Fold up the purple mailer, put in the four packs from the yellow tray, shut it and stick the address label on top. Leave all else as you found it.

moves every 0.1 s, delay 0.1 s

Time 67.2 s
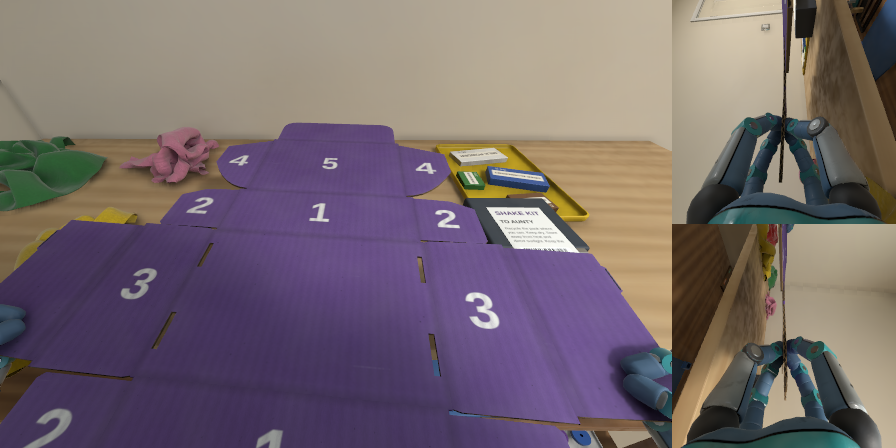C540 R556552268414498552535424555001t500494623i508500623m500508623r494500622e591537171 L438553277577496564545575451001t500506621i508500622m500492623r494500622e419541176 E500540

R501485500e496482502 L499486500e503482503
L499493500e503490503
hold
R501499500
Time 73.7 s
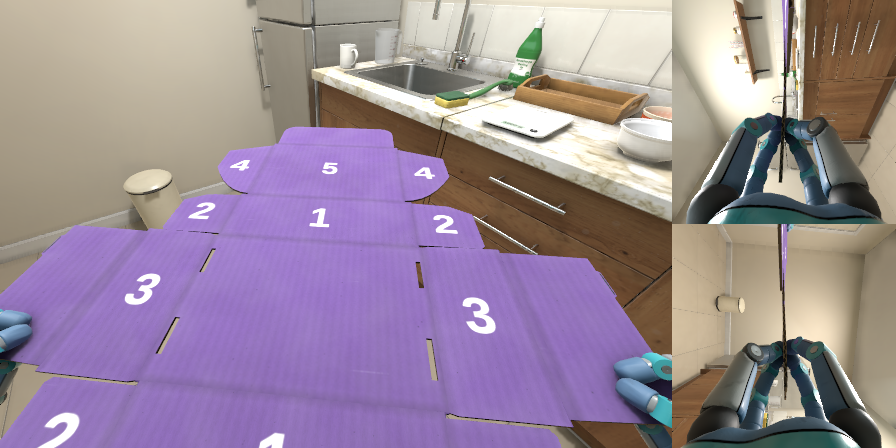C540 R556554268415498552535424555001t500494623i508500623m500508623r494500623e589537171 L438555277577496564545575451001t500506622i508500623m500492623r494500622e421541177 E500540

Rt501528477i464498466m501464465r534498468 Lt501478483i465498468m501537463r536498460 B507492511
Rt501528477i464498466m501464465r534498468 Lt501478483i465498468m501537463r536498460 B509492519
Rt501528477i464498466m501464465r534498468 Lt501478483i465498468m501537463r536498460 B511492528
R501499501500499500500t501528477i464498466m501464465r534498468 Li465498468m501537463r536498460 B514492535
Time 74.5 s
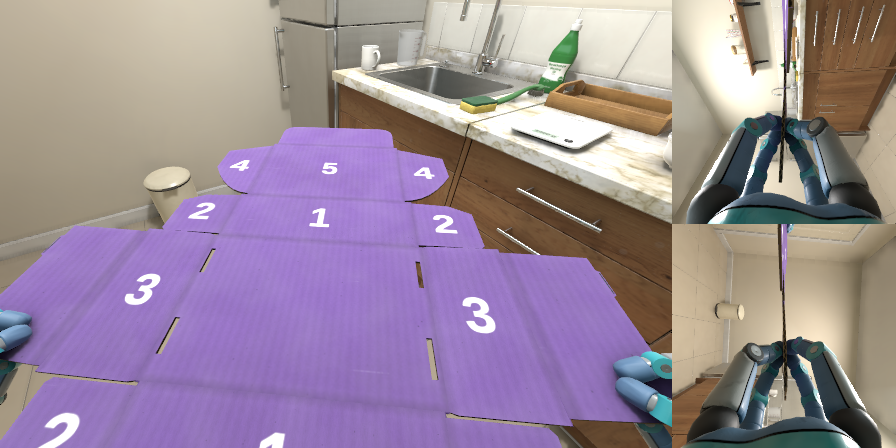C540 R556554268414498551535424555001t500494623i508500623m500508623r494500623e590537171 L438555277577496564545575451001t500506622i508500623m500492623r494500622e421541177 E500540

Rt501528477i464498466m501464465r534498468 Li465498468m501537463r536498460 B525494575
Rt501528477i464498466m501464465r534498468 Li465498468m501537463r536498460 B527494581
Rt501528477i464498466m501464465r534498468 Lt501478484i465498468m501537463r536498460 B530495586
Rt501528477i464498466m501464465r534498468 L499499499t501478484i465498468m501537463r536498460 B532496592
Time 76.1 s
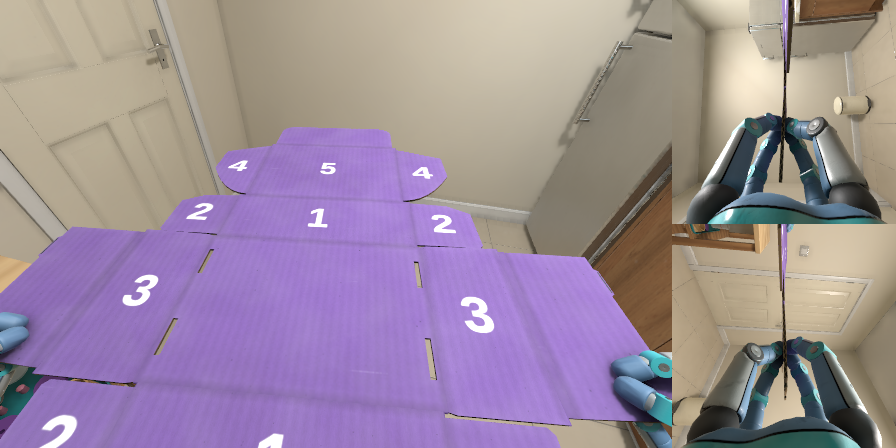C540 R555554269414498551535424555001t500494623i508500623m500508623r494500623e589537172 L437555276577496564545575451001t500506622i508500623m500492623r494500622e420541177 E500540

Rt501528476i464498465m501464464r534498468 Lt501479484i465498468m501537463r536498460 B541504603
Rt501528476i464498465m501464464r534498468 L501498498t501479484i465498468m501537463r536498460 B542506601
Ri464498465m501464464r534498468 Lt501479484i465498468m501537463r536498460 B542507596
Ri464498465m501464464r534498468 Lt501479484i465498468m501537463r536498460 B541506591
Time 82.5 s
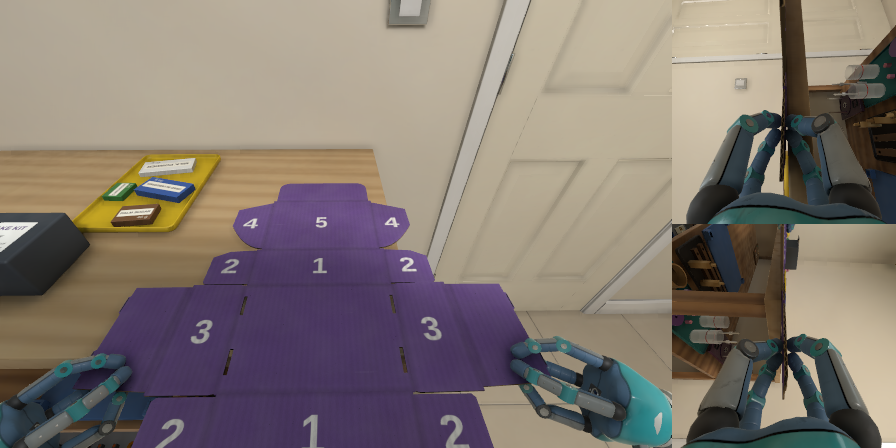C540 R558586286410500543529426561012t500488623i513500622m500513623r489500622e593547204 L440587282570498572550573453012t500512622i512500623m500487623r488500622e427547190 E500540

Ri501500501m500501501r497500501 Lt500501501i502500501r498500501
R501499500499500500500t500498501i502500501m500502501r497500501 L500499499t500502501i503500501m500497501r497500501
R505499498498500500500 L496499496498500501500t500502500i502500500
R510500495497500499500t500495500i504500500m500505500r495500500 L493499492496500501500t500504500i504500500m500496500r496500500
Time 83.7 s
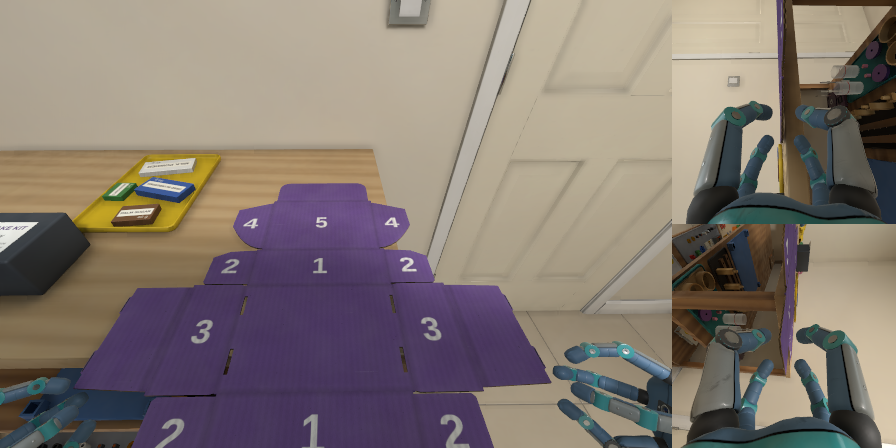C540 R571585281409513540520430568042t500472623i527500623m500527623r473500623e602543198 L431587272570506572548571447040t500527623i526500623m500474623r473500623e423543182 E500540

R495473505495492486500t500494500i507500500m500507500r493500500 L520497480499508501500t500506500i506500500m500494500r494500500
R491472506495491485500t500497500i504500500m500504500r496500500 L533497478500511501500t500503500i504500500m500496500r496500500
R485474509495491484500t500493500i507500500m500507500r493500500 L541496477500513501500t500506500i506500500m500493500r493500500
R477478513495492483500t500496500i503500500m500504500r496500500 L543496477499513501500t500503500i504500500m500496500r496500500
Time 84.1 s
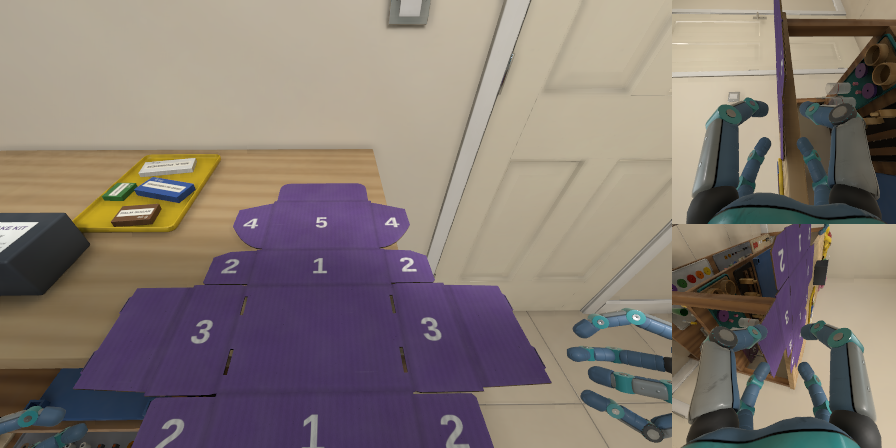C540 R570574282410534528497433574053t500467623i533500623m500533623r467500623e612538197 L439587263577508563540571442050t500532623i532500623m500468623r468500623e424541176 E500540

R464485517495493481500t500493500i507500500m500507500r493500500 L543497476499514501500t500506500i506500500m500494500r494500500
R453490520496495479500t500497500i504500500m500504500r496500500 L542497477499514500500t500503500i504500500m500497500r497500500
R446493522497496478500t500493500i508500500m500507500r493500500 L539497481500512500500t500506500i506500500m500494500r494500500
R442495524497496477500t500497500i504500500m500504500r496500500 L536497487500510501500
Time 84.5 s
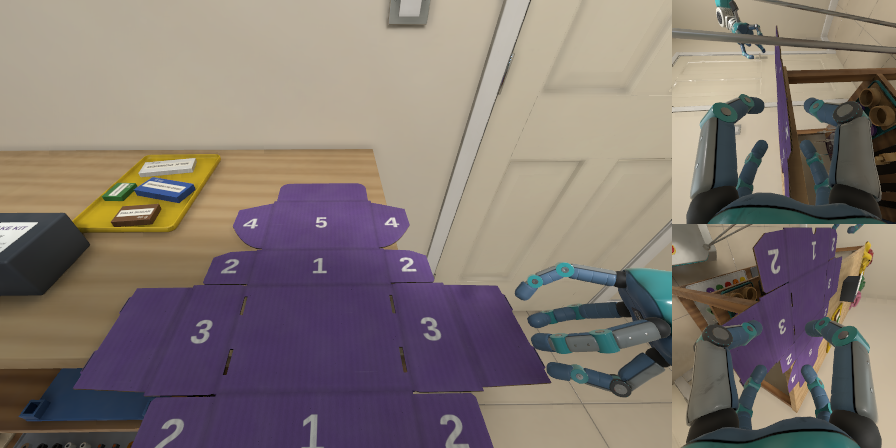C540 R554568289422560515471443577066t500460623i539500623m500539623r461500623e618537211 L458585252589510546526570434061t500537623i537500623m500463623r463500623e427539171 E500540

R442496525497496477500t500493500i507500500m500507500r493500500 L530497501500507501500
R442496524497496477500t500497500i504500500m500504500r496500500 L524498513
R441497524496496477500t500493500i507500500m500508500r493500500e443496571 L517498517500501500500
R442497524497496477500t500497500i504500500m500504500r496500500 L512498514
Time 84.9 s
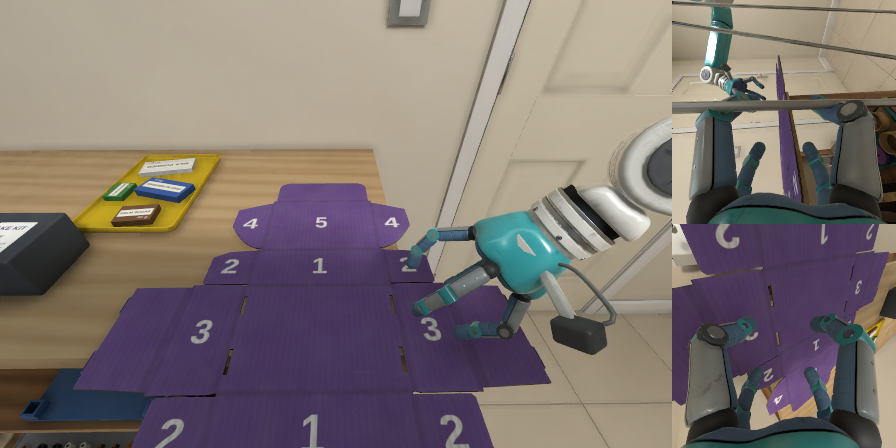C540 R529567299446584507449460576077t500455623i545500623m500545623r455500623e604539242 L472585252593510536519571432069t500541623i541500623m500459623r459500623e431540172 E500540

R446502521498496478500t500493500i507500500m500507500r492500500 L506499508
R452509518498496479500t500496500i504500500m500503500r496500500
R460516514499496482500t500493500i507500500m500507500r493500500
R467522511500496484500t500497500i504500500m500504500r497500500
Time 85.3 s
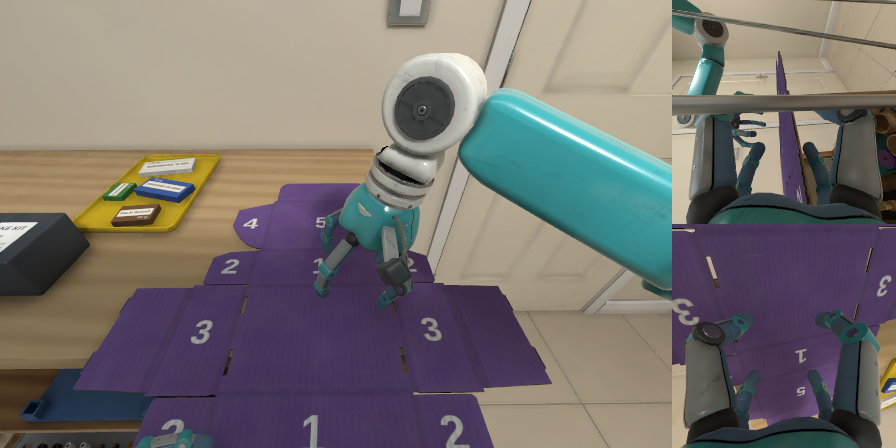C540 R506570308477597501434484574089t500448623i551500624m500551623r448500623e576532266 L475585256593511536518571432069t500541623i541500623m500459623r459500623e432541175 E500540

R476522508500496487500t500494500i506500500m500506500r494500500
R483519506500497491500t500497500i503500500m500503500r497500500
R490516504500499495500t500496500i503500500m500504500r496500500
R495513501500499497500
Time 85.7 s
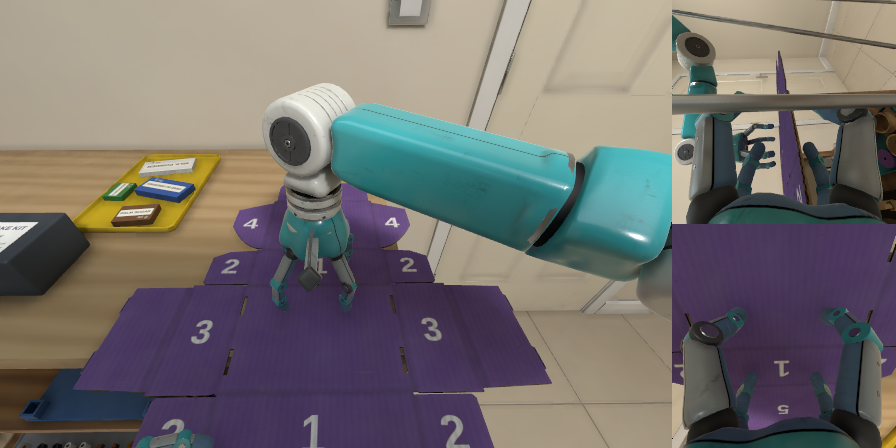C540 R494579312497600500429498570100t500443623i557500624m500557624r443500623e557524272 L475585256593511536518571432069t500541623i541500623m500459623r459500623e432541175 E500540

R499512499t500499500
R500511500
R501507499
Ri501500500m500501500 L500499500
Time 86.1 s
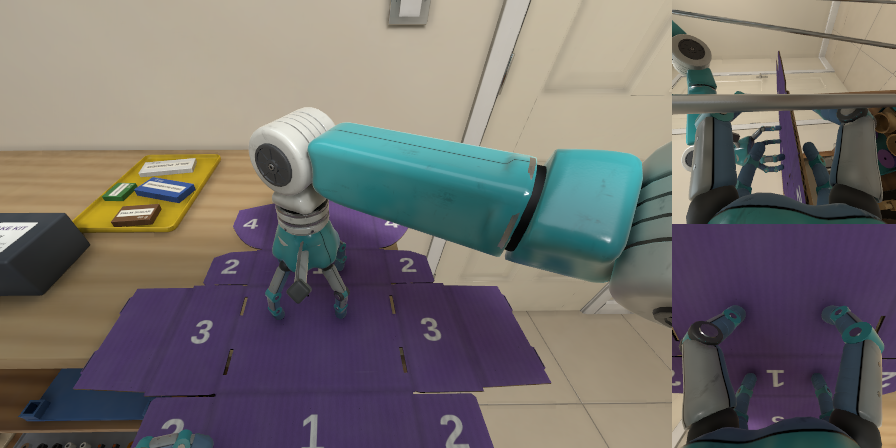C540 R493584313499600500428499569103t500441623i558500623m500558623r441500623e553523272 L475585256593511536518571432069t500541623i541500623m500459623r459500623e432541175 E500540

hold
hold
Ri501500500 L500489499
R501507499m500501500 L500479498
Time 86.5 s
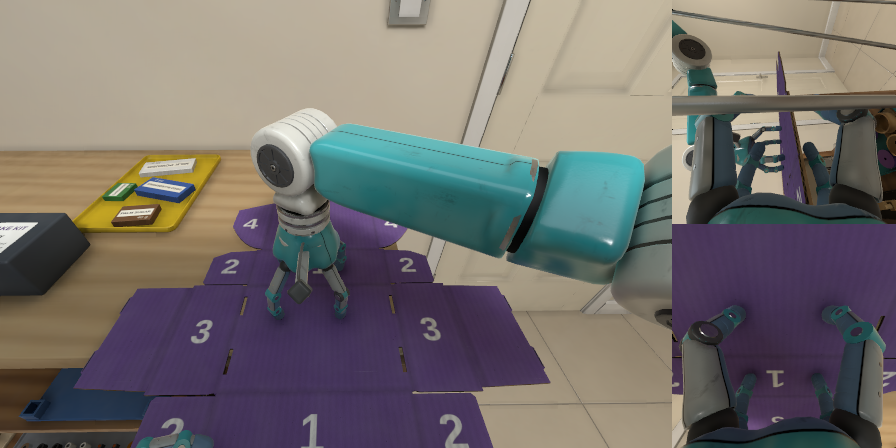C540 R493584313499600501428499569104t500441623i558500623m500558623r441500623e553523272 L475585256593511536518571432069t500541623i541500623m500459623r459500623e432541175 E500540

L500475501
Ri502500500 L501475506499500501500
Rr501500500 L502476511499500503500r504500500
Rm500501500 L503477515499500505500
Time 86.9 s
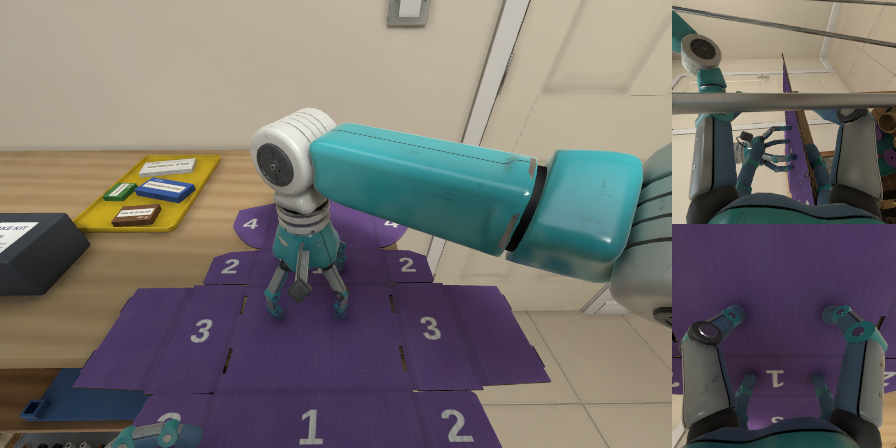C540 R493584313499600500428499569104t500441623i558500622m500559623r441500623e553523272 L475576256593512536518570431069t500541623i541500623m500459623r455500623e431539172 E500540

L503479519499500506500r505500500
Ri502500501 L504482522498500506500
L504486524498500506500
L504489526499500506500r504500500
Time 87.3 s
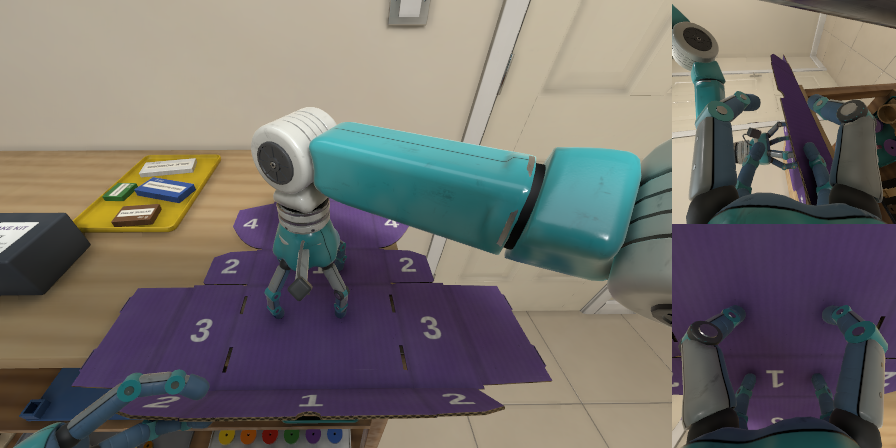C540 R493584313499600499428500569104t500441623i558500622m500559623r441500623e553523272 L476568263591522535512568428069t500541623i541500623m500459623r458500623e429540174 E500540

L504493527499500506500
L504498528499501507500r502500499
Ri503500501 L503503527499501507500r499500500
L503507526498500507500
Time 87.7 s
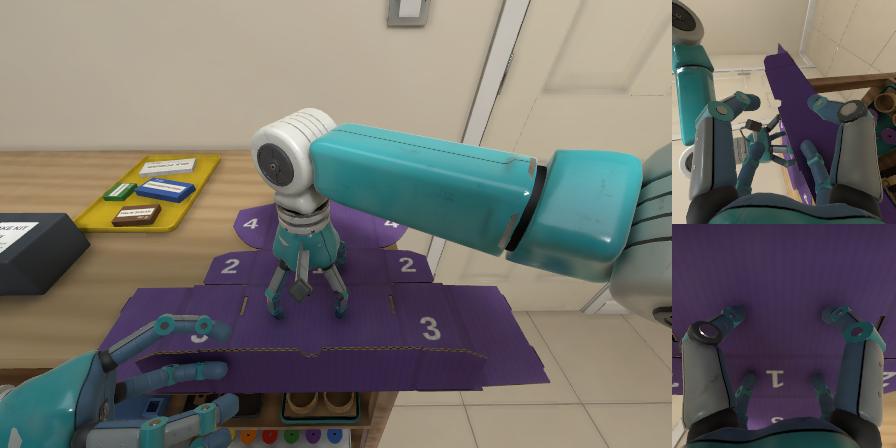C540 R493584313499600500428499569104t500441623i558500623m500559623r441500623e553523272 L478566273589531534505567426069t500541623i541500623m500459623r463500623e427544183 E500540

L503510524498500507500r496500500
L503512521498500506500r495500500
Rr502500501 L502509513499500504500r494500500
L501504507r491500501
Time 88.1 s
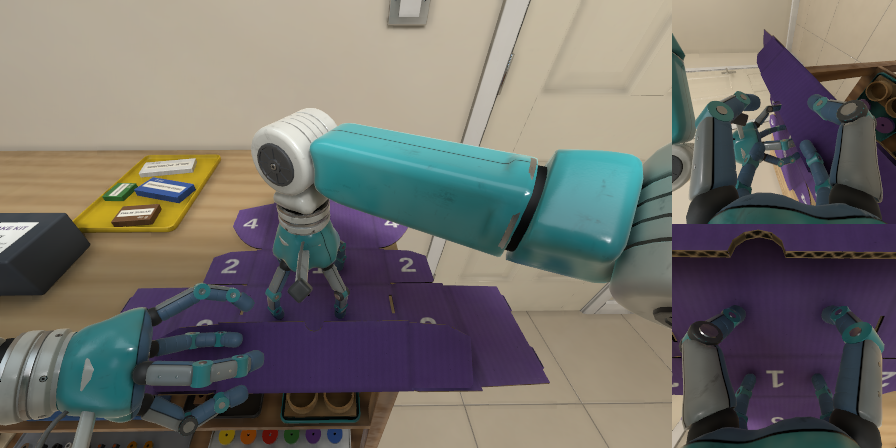C540 R493584313499600500428499569104t500441623i558500624m500559623r441500623e553523272 L479570282585541533499564423069t500541623i541500623m500459623r465500622e426548193 E500540

Ri504500500 Lr487500502
Lr485500502
L501500502501501498500r483500502
L499491492502501495500r482500501e502498489
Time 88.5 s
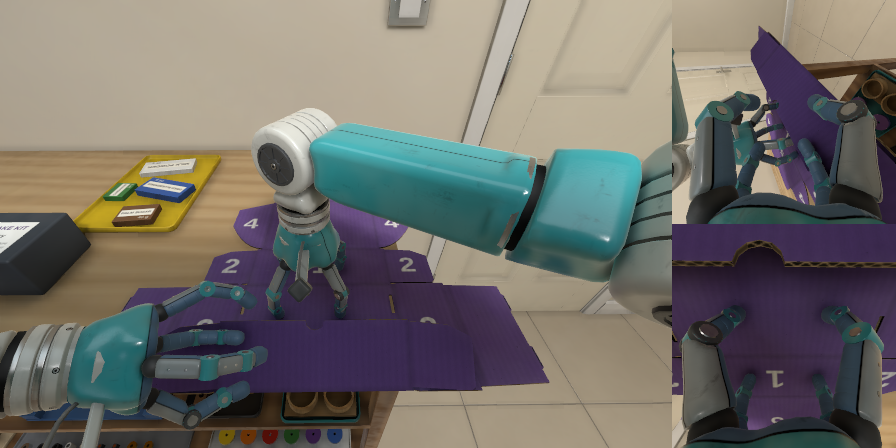C540 R493584313499600500428499569105t500441623i558500624m500559623r441500623e553523273 L479570283584543533498564423069t500541623i541500623m500459623r467500622e426548194 E500540

Ri505500499m500499500 L496480481503501491500r482500500e501494478
L493468477502501491500r486500499e498492475
R501505497r502500501 L489462481499500492500t500497500i497500500m500503500r498500500e495493481
R502497490 L478469495493498493500r504500500e488497497
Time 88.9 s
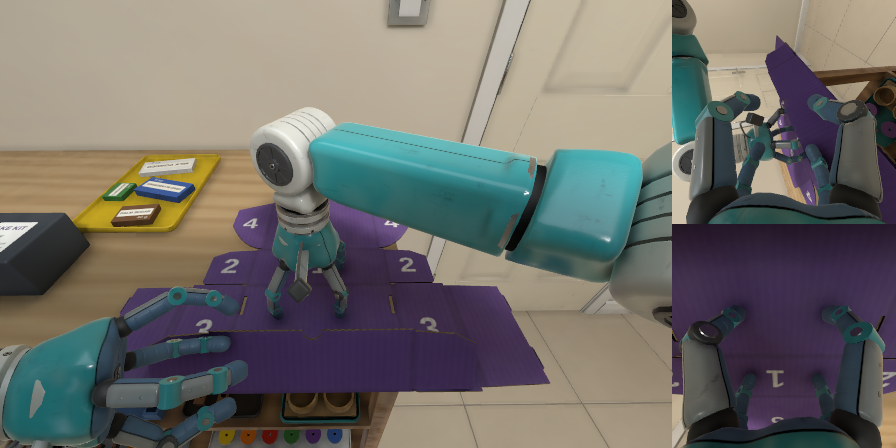C540 R493584313499600500428499569105t500441623i558500623m500559623r441500623e553523272 L478561275588533534504566425069t500541623i541500623m500459623r451500623e427545185 E500540

R502488480 L468481508486497494500t500495500i495500500m500505500r512500500e481502512
R503488472i499500500r501500500 L464490516483496495500r511500500e478504522
R505494465i497500500r499500499 L464495519482496496500t500496499i495500499m500505499r504500499e478504526
R505498467 L466497522481496496500t500485496i480500494m500520495r516500496
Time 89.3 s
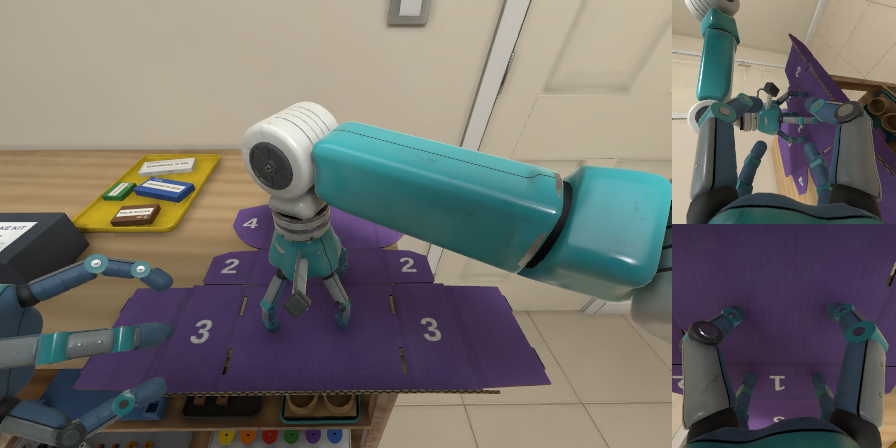C540 R494581305500600500428500569104t500441623i562500623m500559623r443500624e557527269 L465552277589531532513551415061t500537623i537500623m500462623r458500623e419545188 E500540

R504500474 L469499527480496496500t500495500i495500500m500505500r505500500
R502504483r499500500 L473502533479495496500t500497501i498500501m500502501r504500501
R501507490 L479504539477495496500t500500502i502500503m500498503r502500502
R501509495 L486506547475494495500i500500501m500500501r504500501
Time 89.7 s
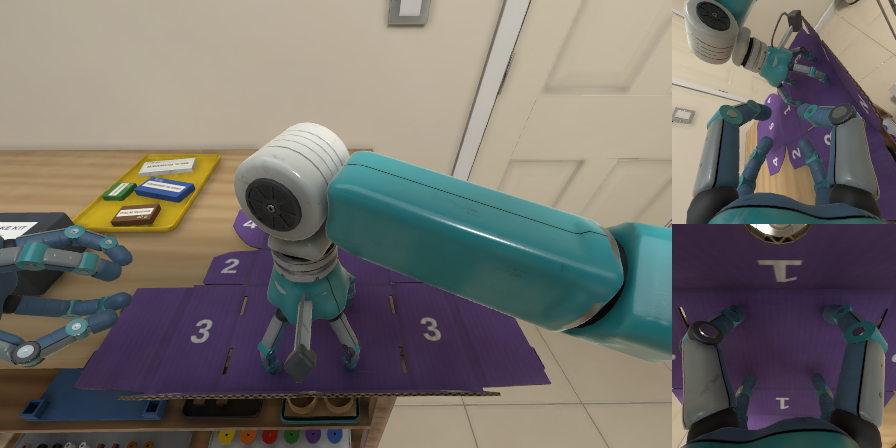C540 R496581293500600500428500569104t500441623i559500623m500559623r442500623e562533264 L451552289590535528521522405045t500530623i528500622m500472622r466500622e410546203 E500540

R501509499501500500500 L492509552475494495500t500496500i496500500m500504500r505500500
R500505499504500500500 L497510554475494495500i497500500r505500500
R500504498508501500500i499500501 L499510551477494496500t500495499i492500498m500508498r508500498e504490556
R500503497513501499500m500501500 L500514542481495497500t500486494i481500492m500520492r520500492
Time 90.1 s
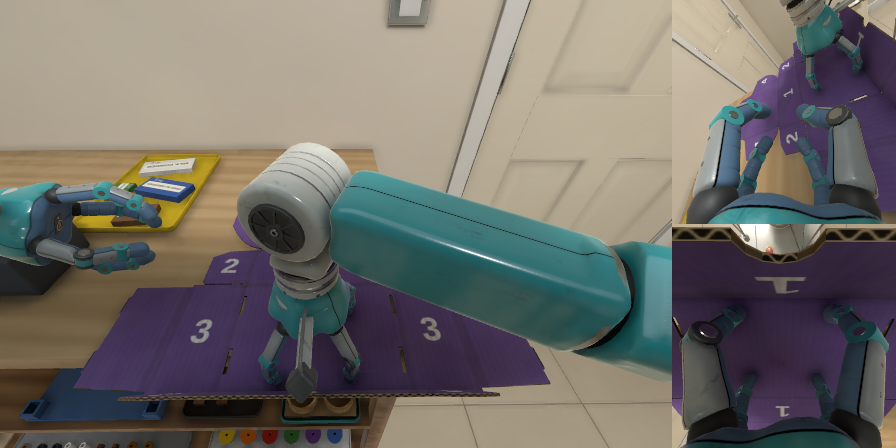C540 R495584292499600503428497569104t500441623i560500622m500558623r441500623e563534263 L447556311591537521529483406041t500527623i527500623m500473623r470500623e405544228 E500540

R501503497516500499500 L501519532485497497500t500497499i496500499m500503499r504500499
R501503497517500499500 L500525519491498499500t500503501i504500502m500496502r498500502
R501503497517500499500r501500500 L499527508t500507503
R501503497515500499500i498500501 L499524502499499500500
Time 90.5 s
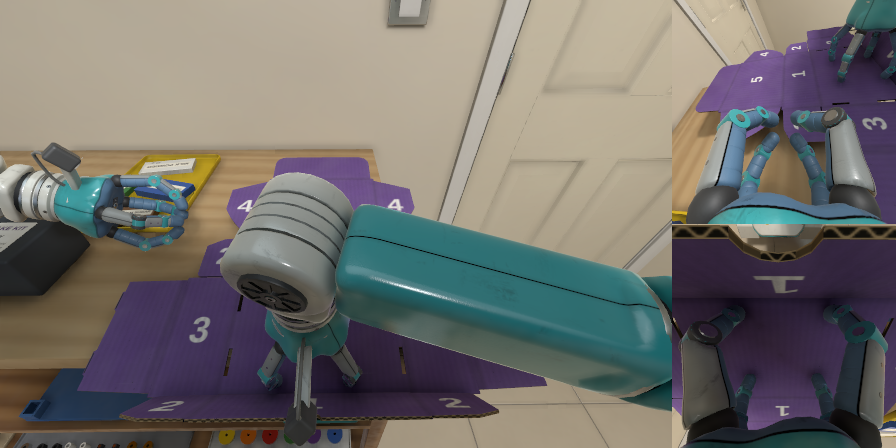C540 R495583292499597524428482567104t500441623i559500623m500558623r441500623e566536260 L447565325591537517532460414026t500521621i519500621m500481621r480500621e408540245 E500540

R501504498512501499500 L500518500
R501504500507500499500 L500510500i501500500
Rm500501501
Rt500501500i499500501r502500501
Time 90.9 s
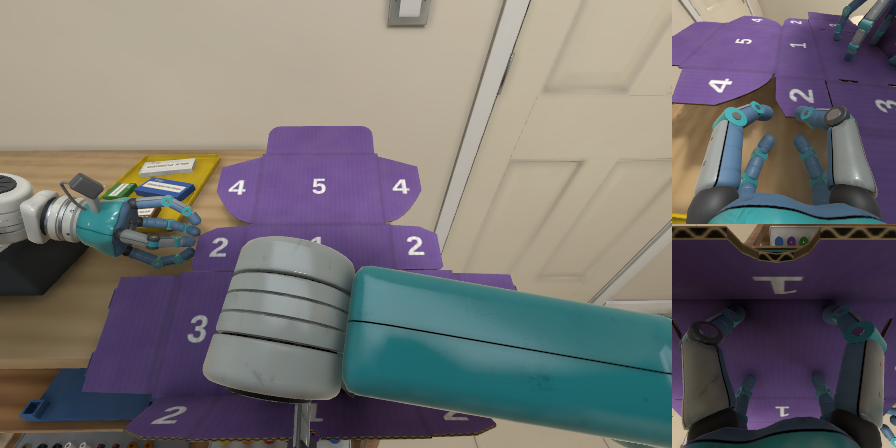C540 R495583291498592540428471563105t500441623i559500623m500559623r440500623e568538258 L447573326591537517533460415036t500525623i525500623m500475623r475500623e409540247 E500540

hold
L502499500
L513498500502501497500
Rr502500500 L525497499504501495500
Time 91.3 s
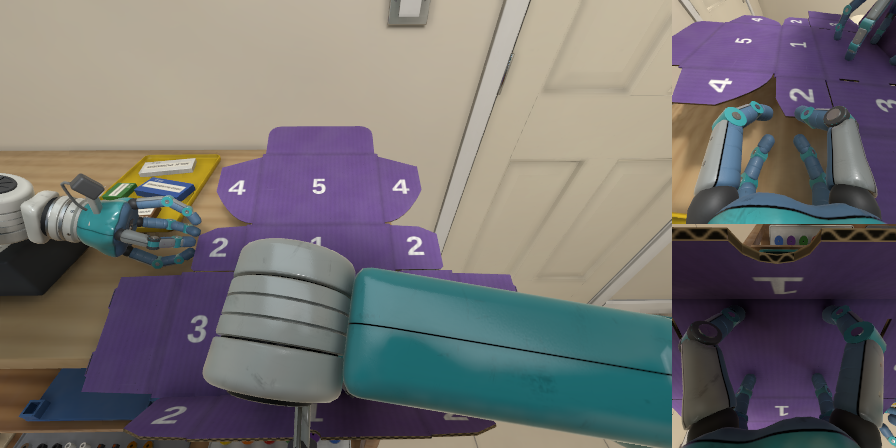C540 R495583291498592540428471563105t500441623i558500623m500559624r441500623e568538258 L447573326591537517533460415036t500525623i525500623m500475623r475500623e409540247 E500540

L531498500504501494500
Ri500500501m500500499 L532500500502500494500
L529500501501500494500
L523500500501500494500
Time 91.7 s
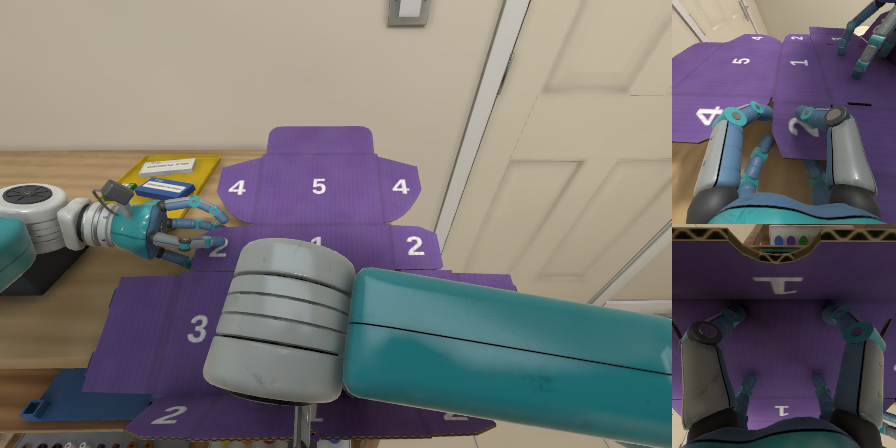C540 R495583291498592540428471563105t500441623i558500623m500559624r441500623e568538258 L460572326594529518528461412036t500525623i525500623m500475623r475500623e417542246 E500540

Ri500500501r502500501 L518500501501500495500
L514500501501500496500
L507499501
L502499500
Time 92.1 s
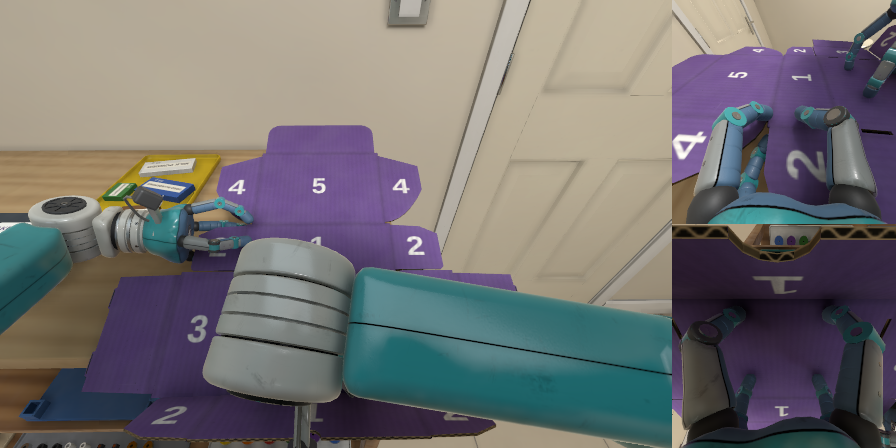C540 R495583291498592540428471563104t500442623i558500623m500559623r441500623e568538258 L469573326596521518525461412036t500525623i525500623m500475623r475500623e422543247 E500540

hold
Rr503500501 Lt500496500i495500500m500505500r506500500
hold
Lt500496500i495500500m500505500
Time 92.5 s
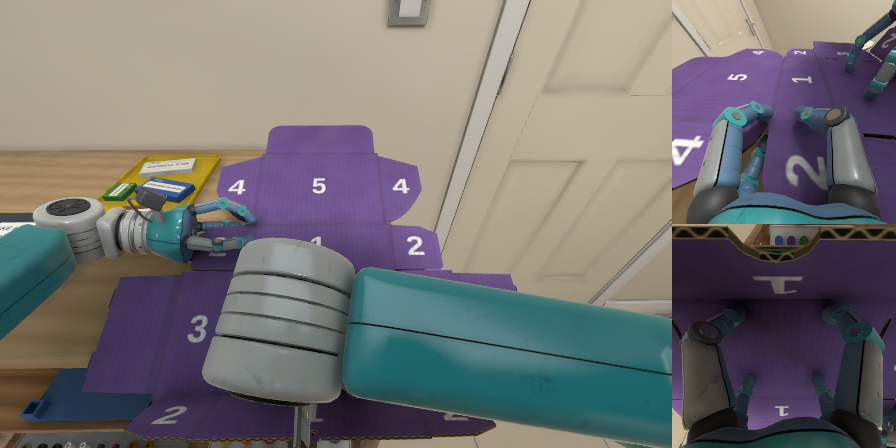C540 R495583291498592540428471563104t500442623i558500623m500559623r441500623e568538258 L469572326596521518525461412035t500524623i524500623m500475623r476500623e422543247 E500540

Lt500496500i495500500m500506500r506500500
Rr503500500 Lt500496500i495500500m500505500r506500500
Ri501500500 Lt500496500i495500500m500506500r506500500
Lt500496501i495500500m500506500r506500500
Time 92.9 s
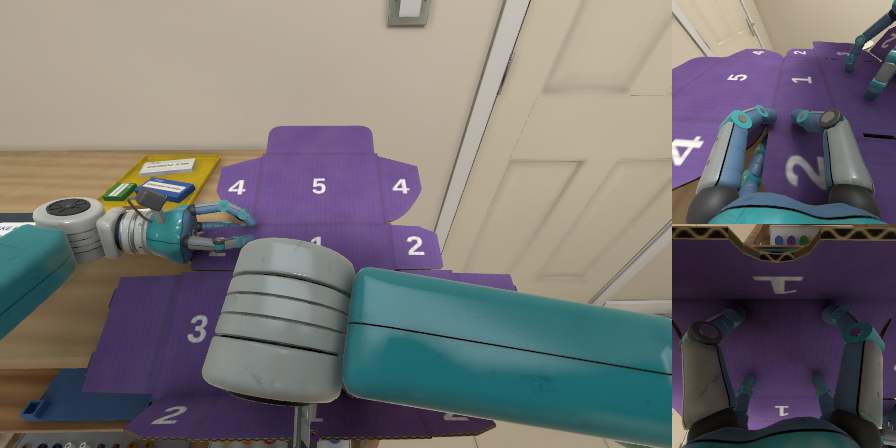C540 R495583291498592540428471563104t500442623i558500623m500559623r441500623e568538258 L469572326596521518525461412023t500519623i518500623m500482624r483500624e422543247 E500540

Lt500496501i495500500m500506500r506500500
Lt500495500i495500500m500506500r506500500
Rt500499500 Lt500494499i494500499m500506499r507500499
Lt500494499i494500499m500506499r507500499
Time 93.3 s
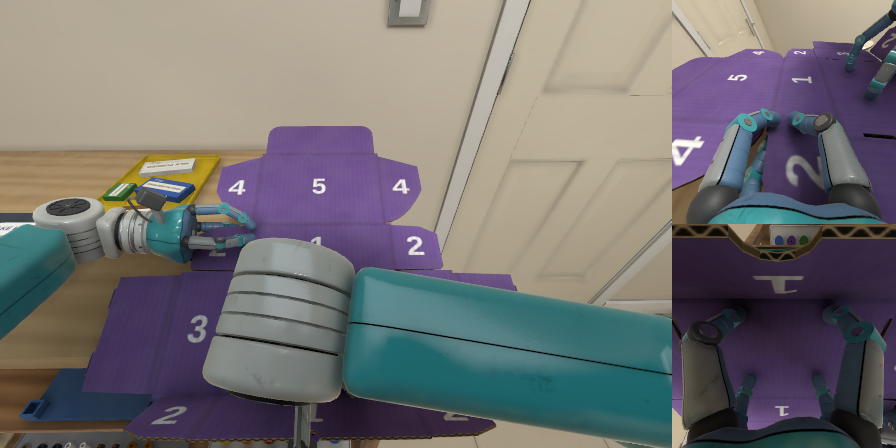C540 R495583291498592540428471563104t500442623i559500623m500559623r441500623e568538258 L469572326596521518525461412013t500514624i514500624m500488624r489500624e422543247 E500540

Lt500499499i498500499m500506499r502500499
Lt500494497i491500496m500509496r510500495
R501504502501501499500 Lt500484489i477500484m500523483r525500482
Lt500475481i465500470m500534468r535500467
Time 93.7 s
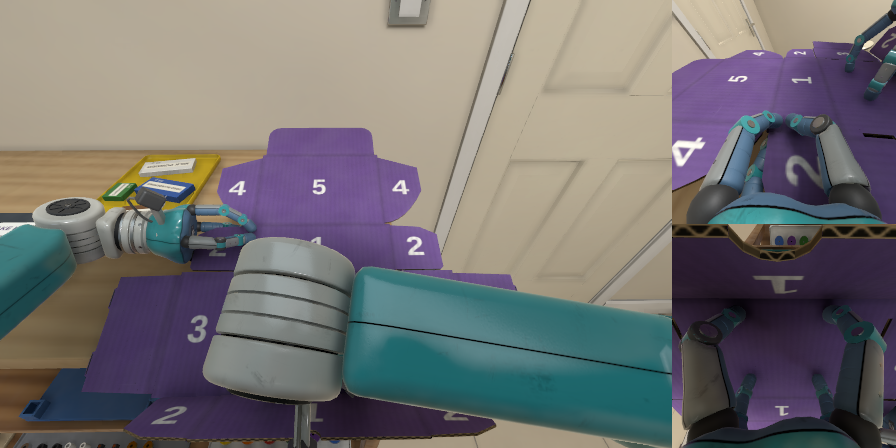C540 R495583291498592540428471563105t500441623i559500623m500559623r441500623e568538258 L469572326596521518525461412006t500511623i511500624m500492624r492500624e422543247 E500540

Rr502500501 Lt500474480i463500465m500536464r537500463
Ri500500501 Lt500476481m500535465
hold
hold
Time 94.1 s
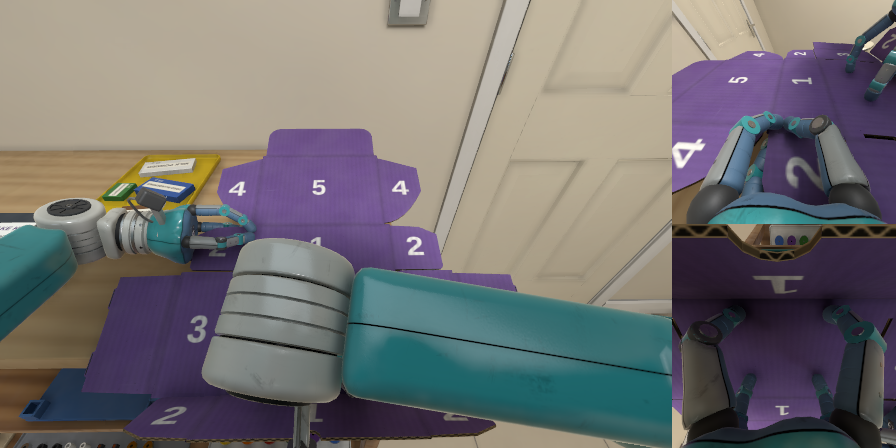C540 R495583291498592540428471563105t500441623i559500623m500559623r442500623e568538258 L469572326596520518525461411002t500508621i510500623m500493623r494500623e422543247 E500540

R501504502499500499500 L499498500504501502500
R501505503497500499500 L499498499508502503500
R502505503496501499500 L499498499512503503500
R502505503495501499500 L499498498514504503500
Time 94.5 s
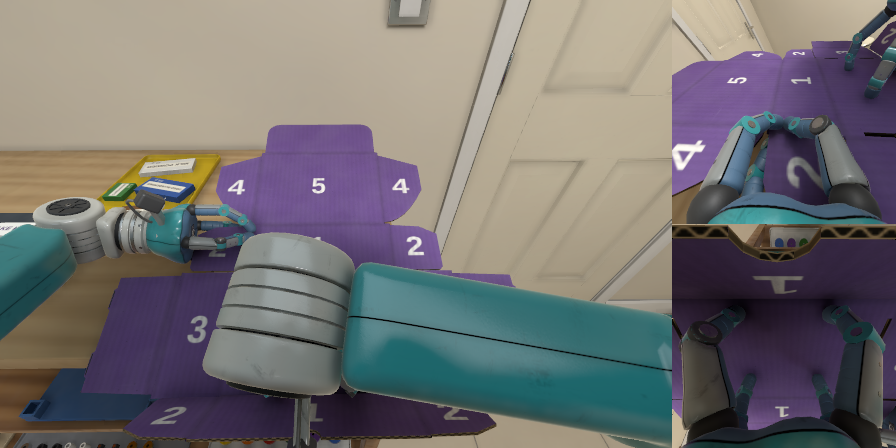C540 R495583291498592538428472564105t500441623i559500623m500559623r441500623e567537258 L469572326596520518524467409002t500508621i510500623m500493623r493500623e422543247 E500540

R502505504494500499500 L499498497516504504500
R502505504493500499500 L499498496518505505500
R502506504493501499500 L499498495520505505500t500477482i465500467
R502506504492501499500 L500498494521506505500
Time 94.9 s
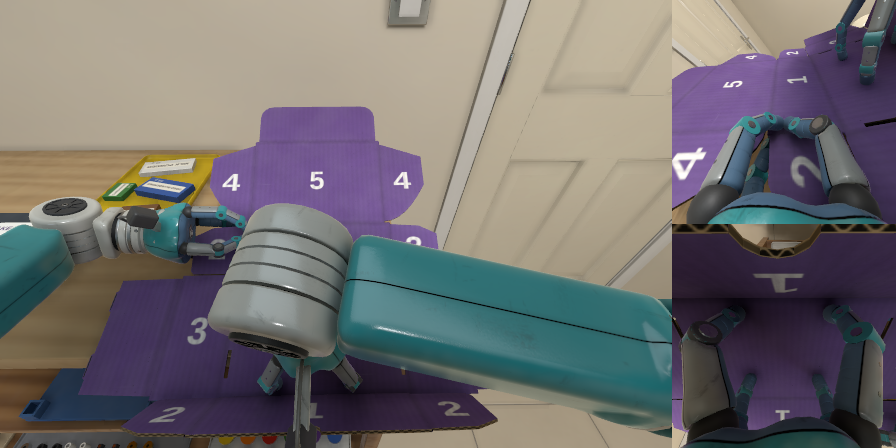C540 R495583291499595530428478566105t500441623i559500623m500559623r442500623e566537259 L469571325597520517519490402002t500508621i509500622m500493623r493500623e422543246 E500540

R502507504492501499500m500499501r501500501 L500500493522506505500
R502507504492501499500 L500501492522506505500
R502507504492501499500 L500502491522506505500
R502507504492501499500 L500503490521506505500
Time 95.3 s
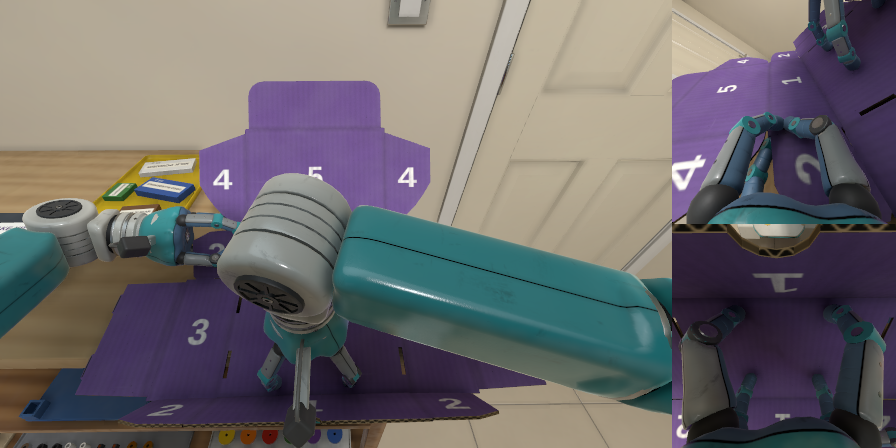C540 R495583291499598519428486568105t500441623i560500623m500559623r442500623e565536260 L469571322597520515511522403002t500508621i509500622m500493623r493500623e421544244 E500540

R502507503492501499500i498500501 L500504490520505504500
R501507502493501499500 L500504490519505504500
R501507502494501499500i497500501r499500500 L500504490517505504500
R502507502495501499500 L500504491516504504500t500478483i466499469m500535465r537500463
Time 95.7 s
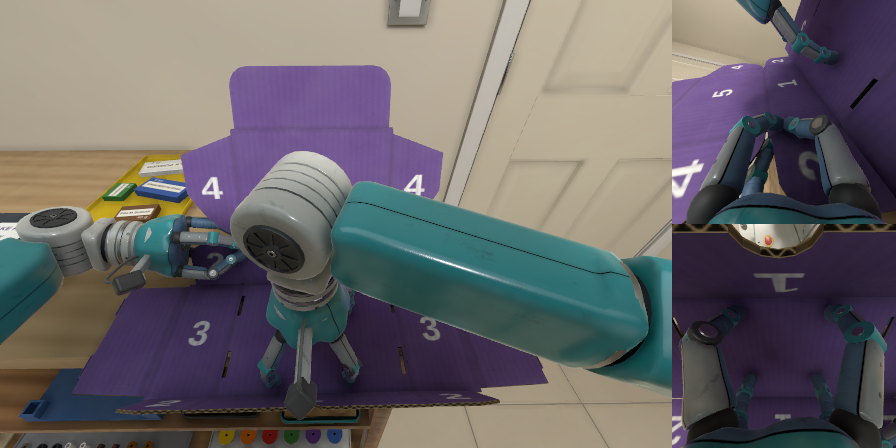C540 R495584292499600507428494569104t500441623i560500623m500559624r442500624e563535262 L469572318597519514502550414001t500508621i508500622m500493622r494500623e421545241 E500540

R502507501496501499500i497500501 L500504492513503504500
R502507501497501499500t500501500i496500501r499500500 L500504494510502504500
L500503496506501503500
Rr499500500
